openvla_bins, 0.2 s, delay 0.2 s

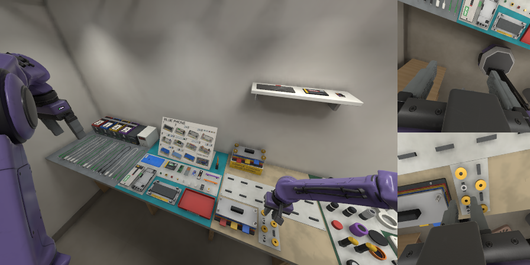R 329 370 610, 0 79 61, 94 21 -27, 24. L -479 2 490, 0 80 60, 98 13 -17, 94. Base. Camera 765, 0 -80 -60

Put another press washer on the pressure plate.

128 138 135 128 128 128 66 128 128 128 128 128 128 255 128 128 128
